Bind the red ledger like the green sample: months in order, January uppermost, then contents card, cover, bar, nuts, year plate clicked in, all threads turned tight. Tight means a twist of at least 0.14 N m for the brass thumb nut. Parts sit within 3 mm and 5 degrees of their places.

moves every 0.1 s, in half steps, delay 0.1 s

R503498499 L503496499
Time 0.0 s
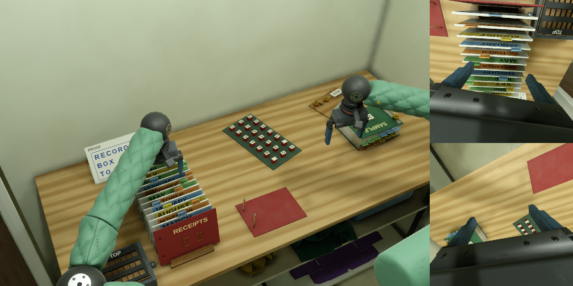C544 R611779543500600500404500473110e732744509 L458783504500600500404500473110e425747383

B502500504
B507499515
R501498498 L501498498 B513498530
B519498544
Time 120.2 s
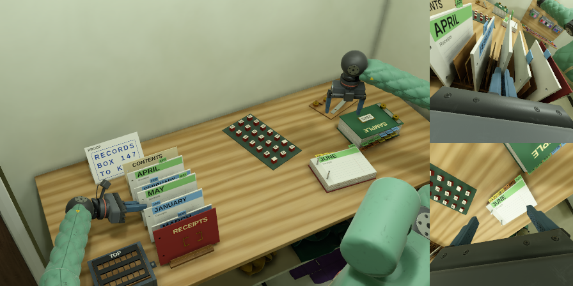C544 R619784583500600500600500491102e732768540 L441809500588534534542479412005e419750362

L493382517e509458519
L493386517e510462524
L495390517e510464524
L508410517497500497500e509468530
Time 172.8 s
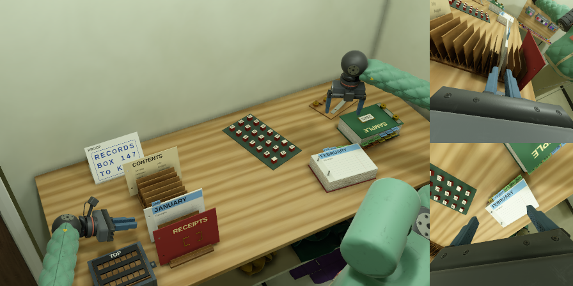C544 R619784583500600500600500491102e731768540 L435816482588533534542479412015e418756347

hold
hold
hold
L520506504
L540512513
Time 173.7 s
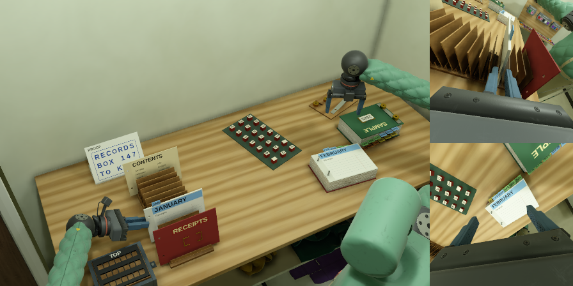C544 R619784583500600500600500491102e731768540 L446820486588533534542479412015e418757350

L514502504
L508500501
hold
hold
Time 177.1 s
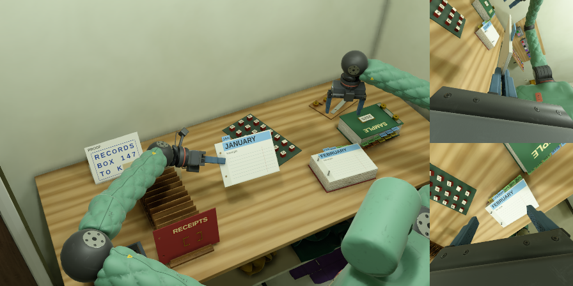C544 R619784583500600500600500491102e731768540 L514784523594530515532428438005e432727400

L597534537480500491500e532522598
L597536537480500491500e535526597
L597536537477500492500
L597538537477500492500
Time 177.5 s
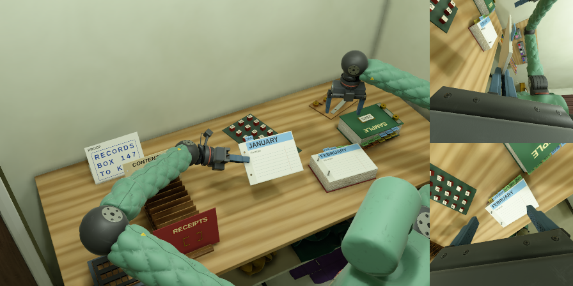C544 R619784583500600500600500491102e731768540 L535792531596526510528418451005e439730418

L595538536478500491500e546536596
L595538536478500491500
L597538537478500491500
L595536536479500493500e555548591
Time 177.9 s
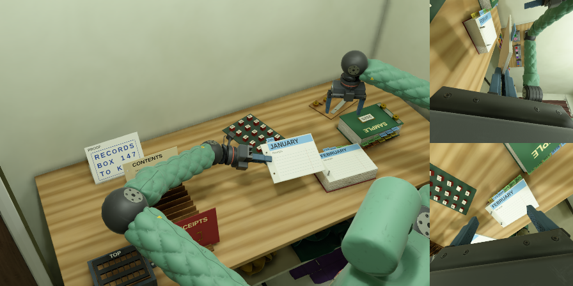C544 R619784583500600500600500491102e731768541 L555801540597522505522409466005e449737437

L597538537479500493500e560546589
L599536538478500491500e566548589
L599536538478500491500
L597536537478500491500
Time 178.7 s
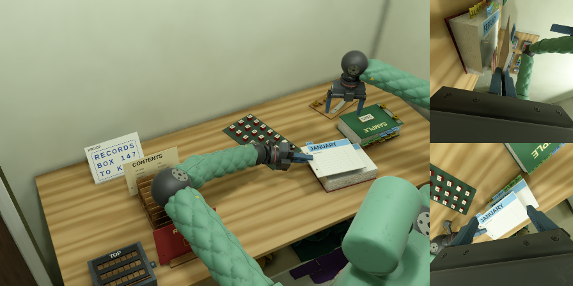C544 R619784583500600500600500491102e731768541 L596818556599512499512401497005e475754467

L539510515491498496500
L524506506493498497500
L512500503
L508500501
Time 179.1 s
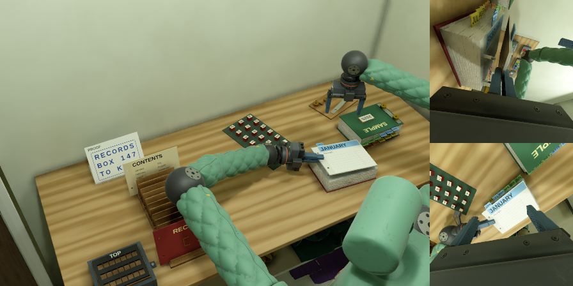C544 R619784583500600500600500491102e731768541 L604821560600510499510401504005e480758470

hold
hold
hold
hold
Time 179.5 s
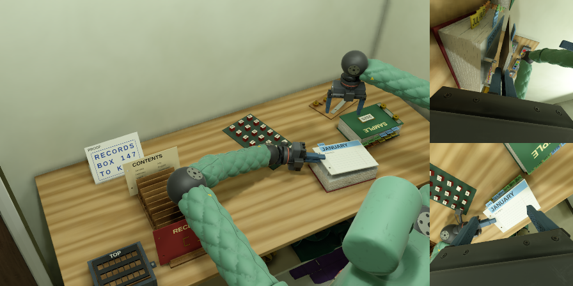C544 R619784583500600500600500491102e731768541 L605821560600510499510401504005e480759471

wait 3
L502502496
L503508497
L503512497e515518511
L502512496499500497500
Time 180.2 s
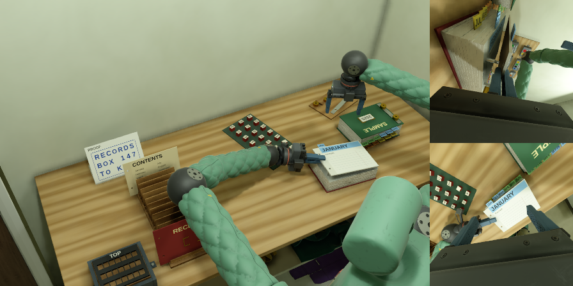C544 R619784583500600500600500491102e731768541 L605823560600510499510401504005e481760471

L501510498500500496500
L501510498502500494500
L501506498502500494500
L502502496502500494500
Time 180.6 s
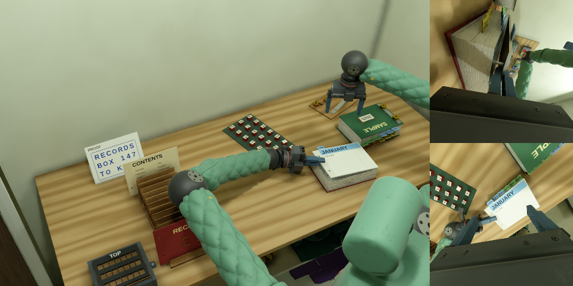C544 R619784583500600500600500491102e731768541 L605826560600507499507400503005e481764471

L502500496
hold
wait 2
L501496498500500500510
L501496498500500500505
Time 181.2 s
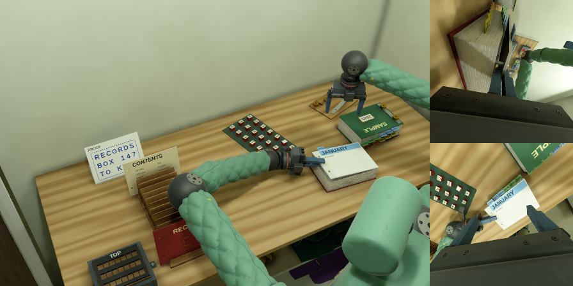C544 R619784583500600500600500491102e731768541 L605827560600506499506400503005e480765471

hold
hold
hold
hold
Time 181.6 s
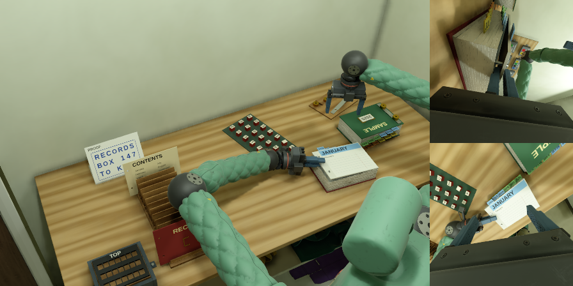C544 R619784583500600500600500491102e731768541 L605827560600506499506400503009e481766471

hold
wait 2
L477496488
L454492480500500500506
L433484478502500501500e468486478
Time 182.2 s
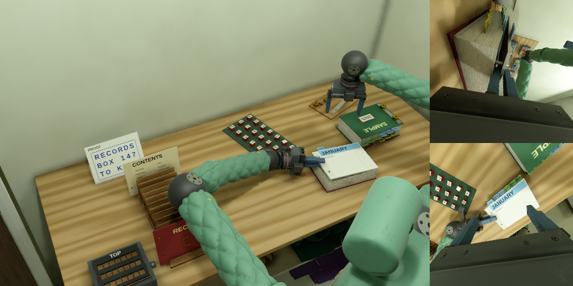C544 R619784583500600500600500491102e731768541 L602826559600506499506400503009e477765469

L429474478506500502500e467476475
L424458481512500503500e463466469
L418444483516500504500
L409438485518500508500
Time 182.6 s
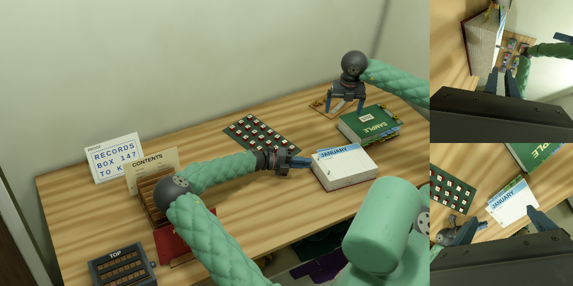C544 R619784583500600500600500491102e731768541 L587820556600507500507400497015e467756461

L405438483518500508500
L400442484521500507500e462458456
L398446485521500507500
L396448484520500509500
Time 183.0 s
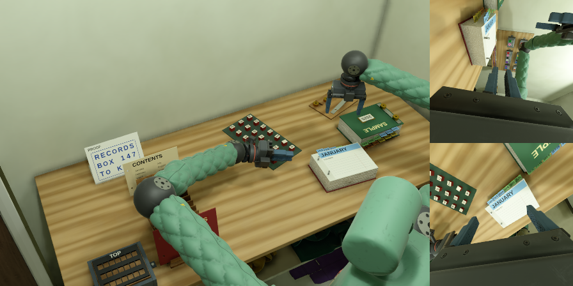C544 R619784583500600500600500491102e731768541 L567808553599513502513402483015e457745449

L397452482520500509500e464474452
L397454482521500507500e469478456
L396456484521500507500e470482457
L391458484523500508500e471486455
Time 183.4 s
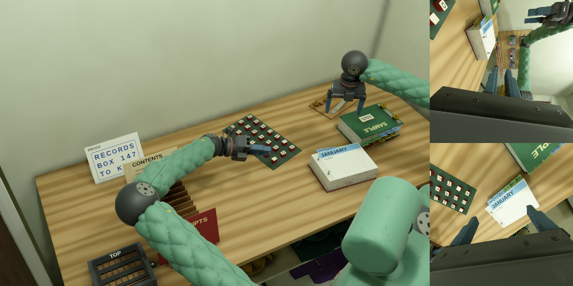C544 R619784583500600500600500491102e731768541 L545799550598518504518407469015e448738436

L392460482522500509500e473488456
L394462483520500509500e474494459
L390462483523500508500e476494459
L392468482523500508500
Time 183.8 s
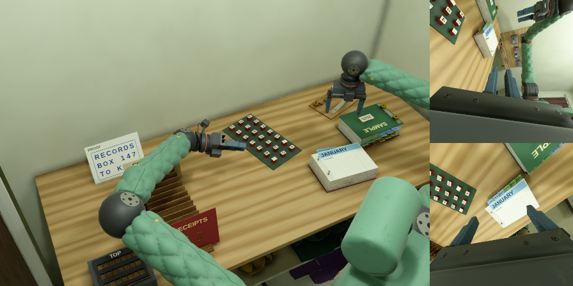C544 R619784583500600500600500491102e731768540 L522791547597523508524414455015e441734424

L392468482523500508500
L391470484520498509500e480508470
L390472483520498509500e484504471
L390474483523500508500e485510474
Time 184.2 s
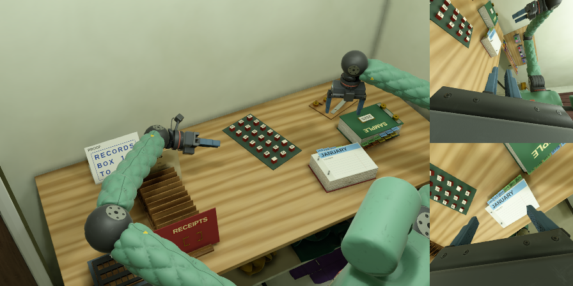C544 R619784583500600500600500491102e731768540 L498785544595527513529424442015e436733413

L390478482523500508500e484518480
L388484483522500509500e486522483
L390486483522500509500e487526486
L388490483523498508500e487528490
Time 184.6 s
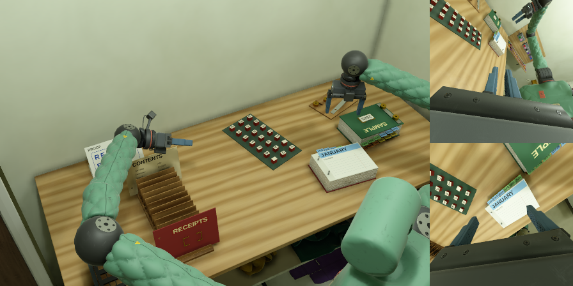C544 R619784583500600500600500491102e731768540 L474781541594530518534437430015e432736406

L386492482523498508500e489530495
L383498483525500508500e491536501
L390506483523500508500e492540508
L390516483523498508500e493544512
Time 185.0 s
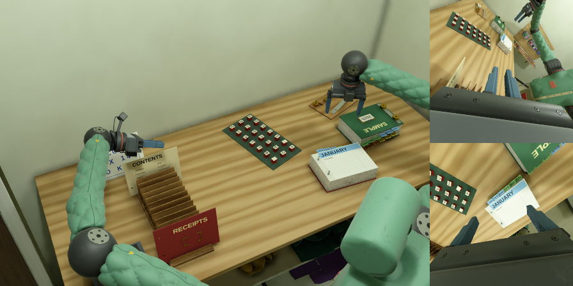C544 R619784583500600500600500491102e731768540 L450781538592532524537452421015e429741402

L390524483522498509500e495550517
L394540483522500509500e497558527
L400550484520500509500e500562530
L412568487517498505500e502568536
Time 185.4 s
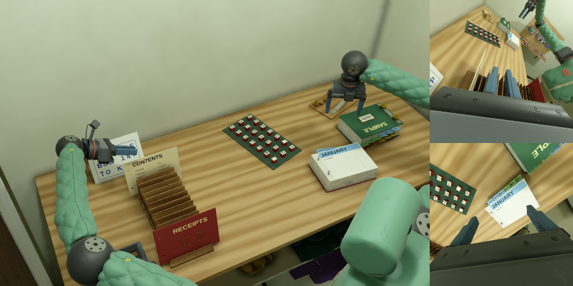C544 R619784583500600500600500491102e731768540 L427788535590533529540467414015e427750403

L427582488516498504500
L449592491511500505500
L466594492507500503500
L483576495504500502500
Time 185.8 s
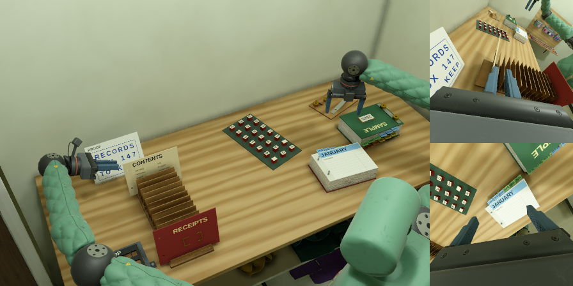C544 R619784583500600500600500491102e731768540 L413806534588533533542477412015e427763407

L489556495e513546536
Re490494509 L497524497502500501500e513524531
hold
hold
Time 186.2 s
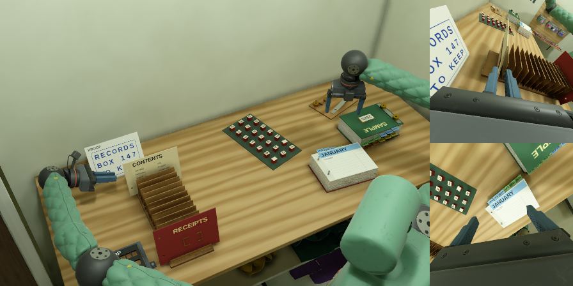C544 R619784583500600500600500491102e732768540 L411816533588533534542479412015e427768408

hold
hold
hold
L518504503
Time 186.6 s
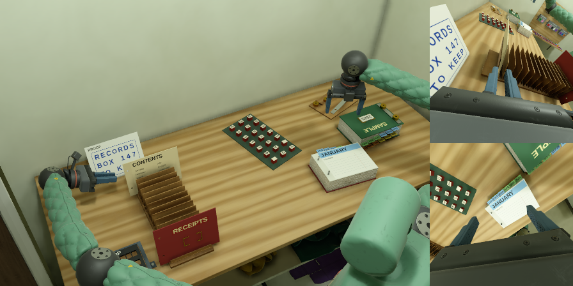C544 R619784583500600500600500491102e732768540 L411816533588533534542479412015e427767408

L538512512
L548514516
L546514515
L535510510
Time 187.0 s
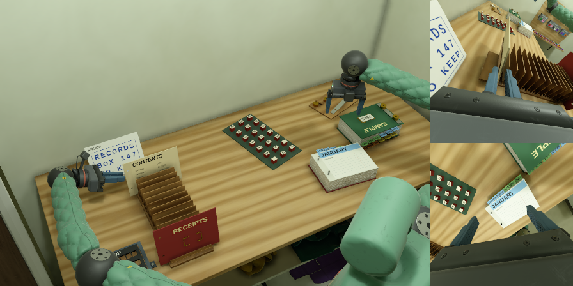C544 R619784583500600500600500491102e732768540 L420819537588533534542479412015e427768408

L522506505
L514502502
L509500499
hold
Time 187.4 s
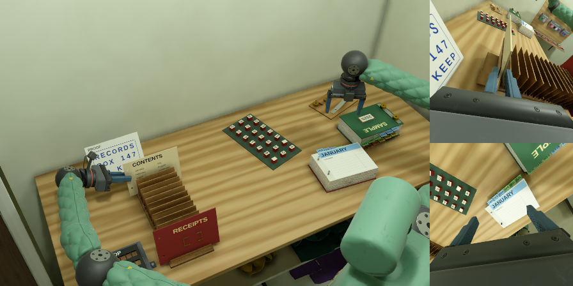C544 R619784583500600500600500491102e732768540 L423821538588533534542479412015e427768408

hold
L500496496500500500485
hold
hold
L501498498
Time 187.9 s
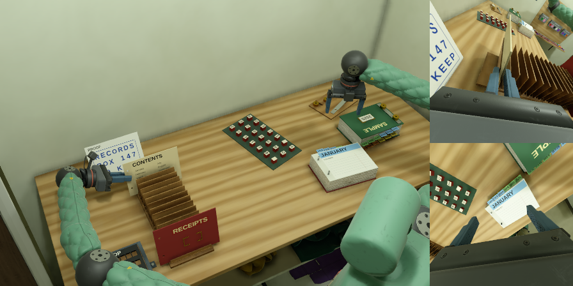C544 R619784583500600500600500491102e732768540 L423821538588533534542479412003e427768408

hold
hold
L500474500e509498519
L498448504e511482520
L497418507e512472523
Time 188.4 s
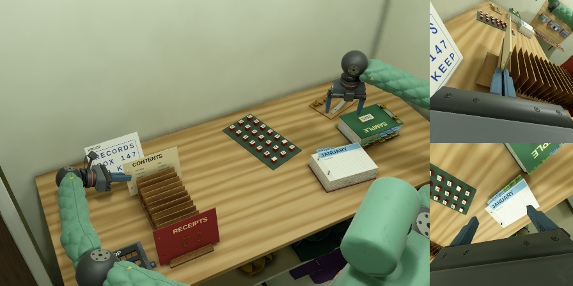C544 R619784583500600500600500491102e731769540 L423818538588533534542479412002e427765408

L493398510e515468530
L492390514e518468538
L491386516e522466540
L494386515
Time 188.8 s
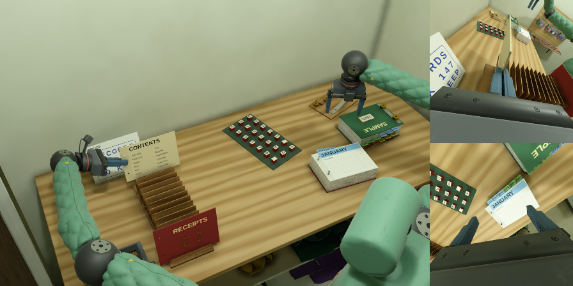C544 R619784583500600500600500491102e732768540 L422797541588534534542479412002e429755410

L495394513
L506410511499500497500
L527440509494500498500
L557474509489500495500e513484521
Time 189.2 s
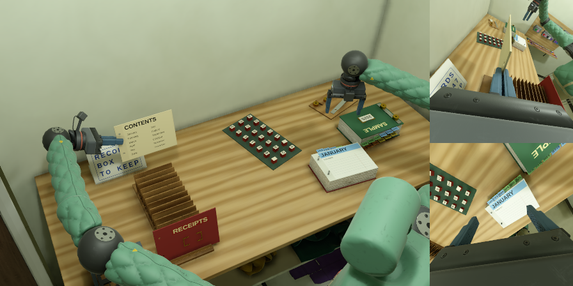C544 R619784583500600500600500491102e731768540 L422778545588533533542477412002e431748413

L585504506483500493500e508486512
L600520506482502492500
L602522504480502491500
L609526505478500491500
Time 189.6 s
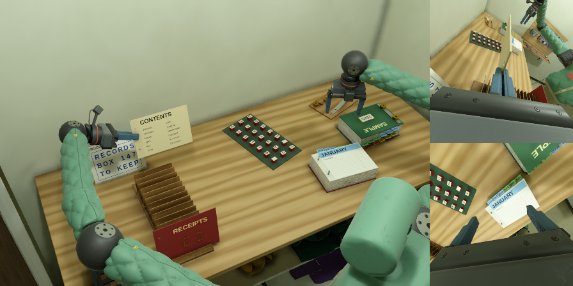C544 R619784583500600500600500491102e731768540 L440779547590533528540465415002e432744411

L607526504480500491500e510498522
L610526503480502491500e514496528
L609524505480502491500e516500533
L609526505479500493500e516504535
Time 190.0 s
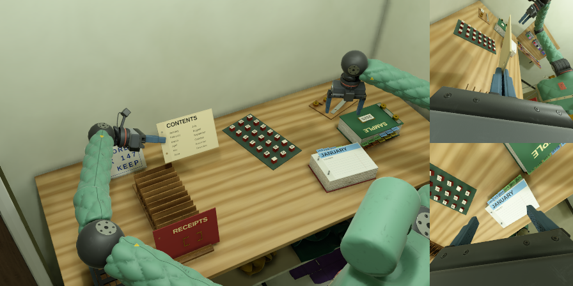C544 R619784583500600500600500491102e731768540 L463785549592532523537450422002e433741413

L607526504477500492500e518506540
L607522504478502491500e520508541
L609524505480502491500e522510546
L606524506480500491500e523512549
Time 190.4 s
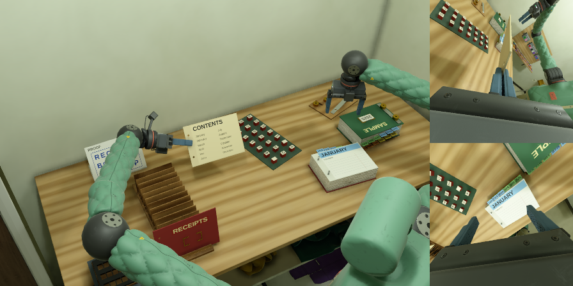C544 R619784583500600500600500491102e731768540 L486791550594530517533436431002e436740419

L604522505480500491500e525512550
L609524505478502491500e527516553
L607524504480502491500e529516554
L606524506480500491500e530520556
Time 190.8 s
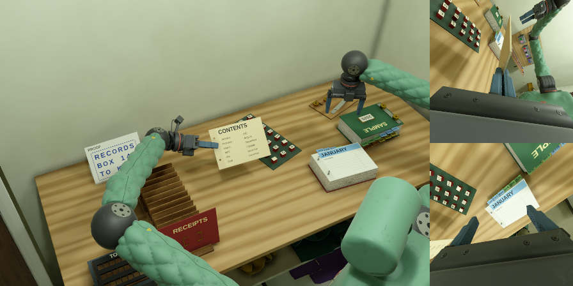C544 R619784583500600500600500491102e731768540 L509797552596526512528424442002e441741427

L606522506480500491500e534518558
L607522504480500491500
L607522504479502493500
L609522505477502492500e542524564
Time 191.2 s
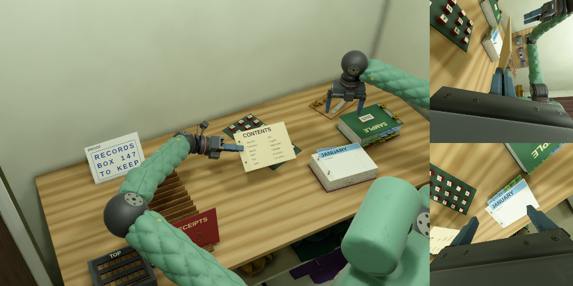C544 R619784583500600500600500491102e731768541 L532802554597522508523414454002e447743437

L608524507478500491500e544528564
L604524505480500491500e545532563
L609524505480500491500e549536564
L608522507480500491500e551536563
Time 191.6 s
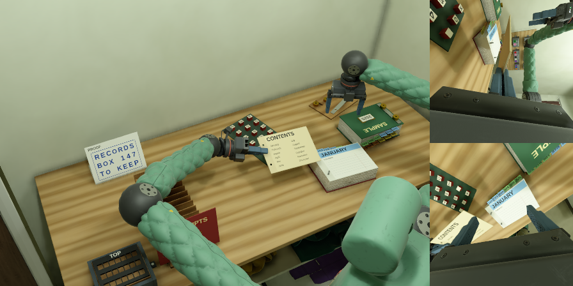C544 R619784583500600500600500491102e731768541 L555808556598518504518407469002e456747448

L606522506480500491500
L609524505480502491500
L606524506480502491500e559542560
L605524508480500491500e564540560
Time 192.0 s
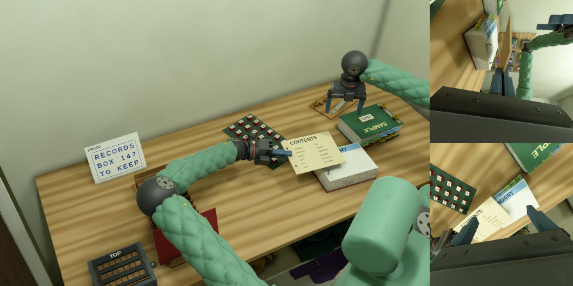C544 R619784583500600500600500491102e731768541 L578814558599512501512402484002e466754459

L602522506480500491500
L587520504483500493500
L571516502485500494500
L549512501491500496500
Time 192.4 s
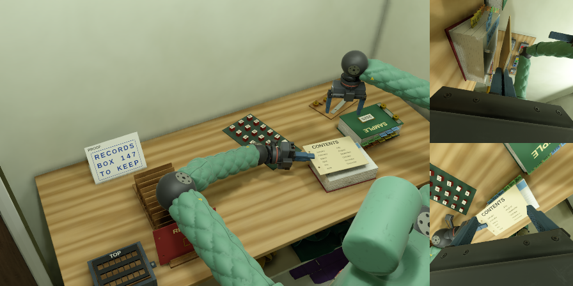C544 R619784583500600500600500491102e731768541 L598819560600507499507400497002e476761468

L530506500494500498500
L518502499496500498500
L510500498
L505498498
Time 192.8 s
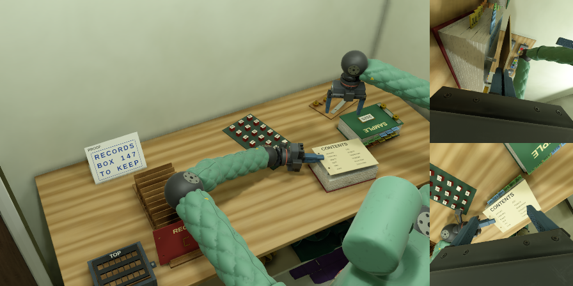C544 R619784583500600500600500491102e731768541 L604821560600505499505400502002e479763470

hold
hold
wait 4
L499508497
L499520497e515520511
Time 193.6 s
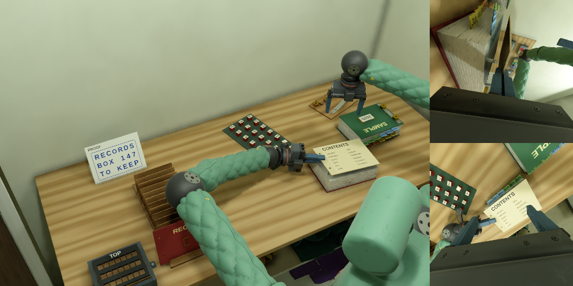C544 R619784583500600500600500491102e731768541 L605821560600505499505400502002e479764470

L502520496
L502510496
L501502498
L501498498
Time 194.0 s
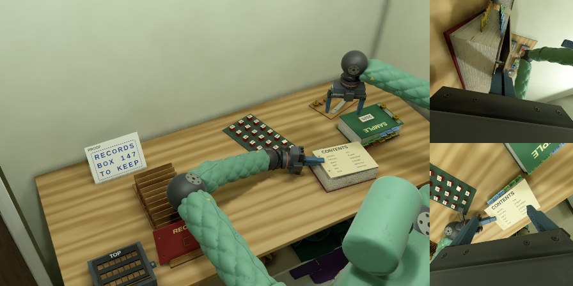C544 R619784583500600500600500491102e731768541 L605826560600505499505400502002e480765471

hold
hold
L501496498500500500510
L501496498500500500506
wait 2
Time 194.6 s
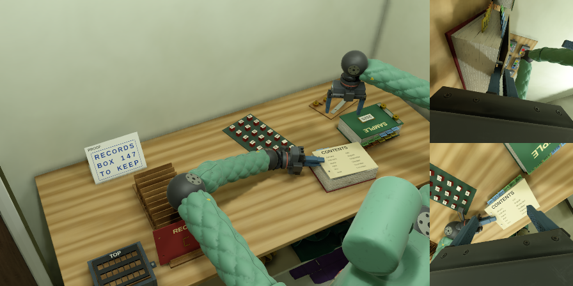C544 R619784583500600500600500491102e731768541 L605825560600505499505400502007e480765471

hold
hold
L482496490
L468496484
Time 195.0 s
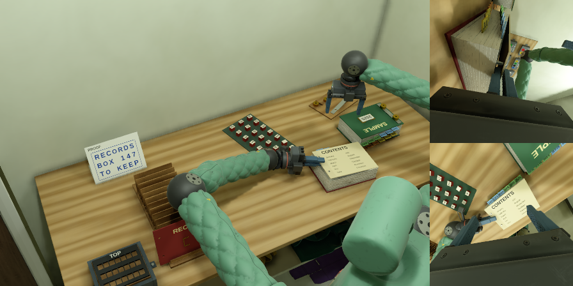C544 R619784583500600500600500491102e731768541 L604826560600505499505400502007e479765470

L467496486502500496500
L477494488502500494500
L488494493502500494500
L495494496502500494500
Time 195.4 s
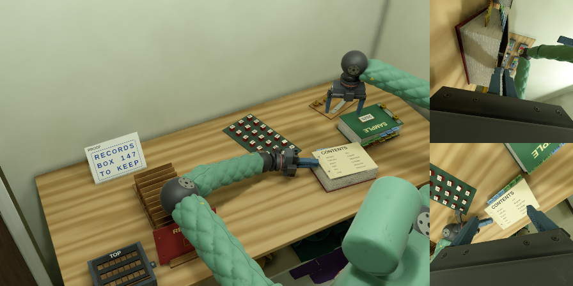C544 R619784583500600500600500491102e731768541 L598825558600502499502400501007e474767468

L499496497502500494500
L499496497
L499494497501500498500
hold
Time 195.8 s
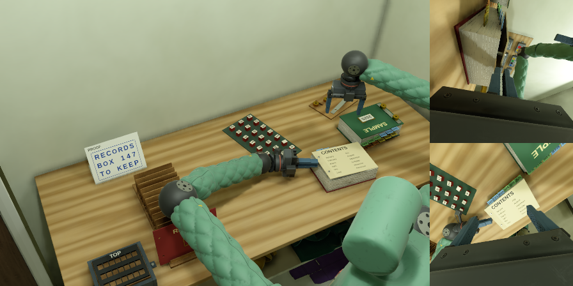C544 R619784583500600500600500491102e731768541 L598825558600500499500400500007e474769467

hold
L503496497
L505496498
L505498498
L504498500
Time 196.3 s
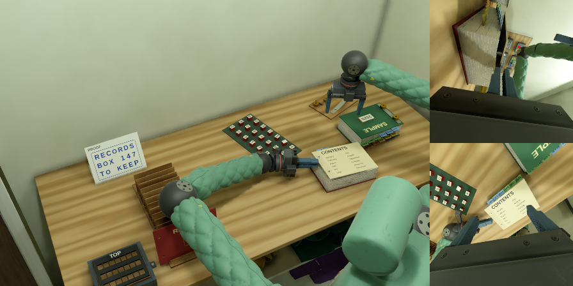C544 R619784583500600500600500491102e731768541 L599825558600499499499400500007e474770467

hold
hold
hold
hold
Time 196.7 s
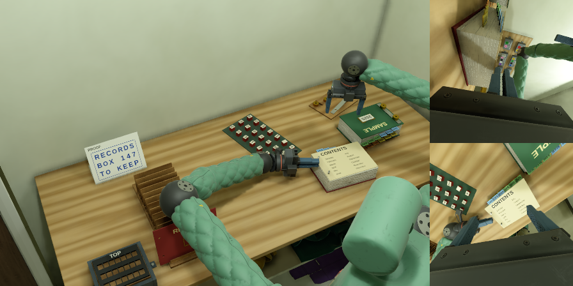C544 R619784583500600500600500491102e731768541 L599825558600499499499400500007e474770468

hold
L481492490500500500508e500494500
L457488478504500502500
L433476463510498502500
L421470447517498505500e436478447
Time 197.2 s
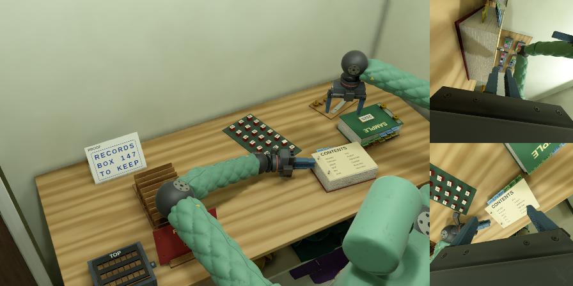C544 R619784583500600500600500491102e731768541 L592823554600500499500400497015e468766463

L412462441521496507500e433464439
L415460440521496507500e438460437
L413462439521498507500e437466430
L412460441523498508500e440466427
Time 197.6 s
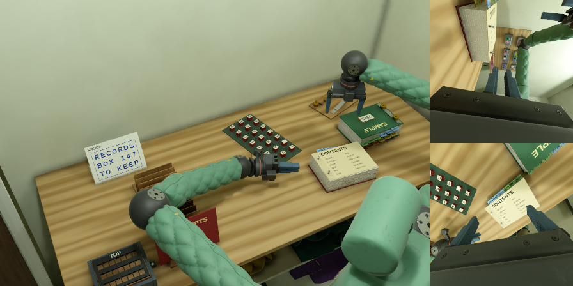C544 R619784583500600500600500491102e731768541 L573815542600505503506402482015e452757447

L412460441523496508500e441472423
L411460438523496508500e444470417
L411460438521498507500e451472421
L414460442521498507500e455474418
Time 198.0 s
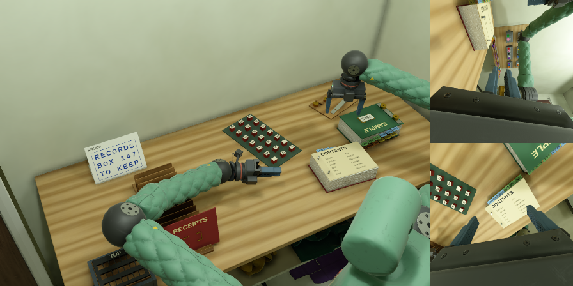C544 R619784583500600500600500491102e731768541 L554807530599510507512406467015e439749427

L414462442521496507500e456478414
L413462439521496507500e460480411
L413462439523498508500e464482411
L410462440524498506500e466488407
